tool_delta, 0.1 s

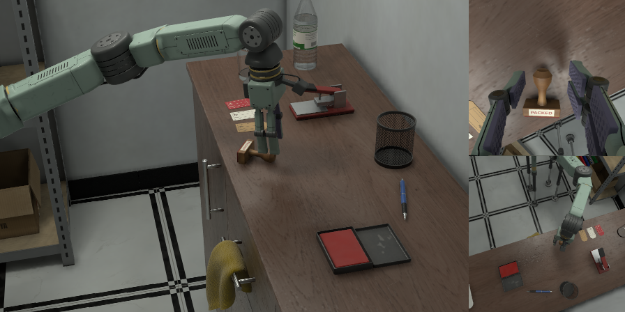R 51 841 1422, 9 100 -1, -35 2 -94, 52. Camera 1726, -2 53 85, 100 4 0

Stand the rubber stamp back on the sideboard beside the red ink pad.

R494495505499489505504
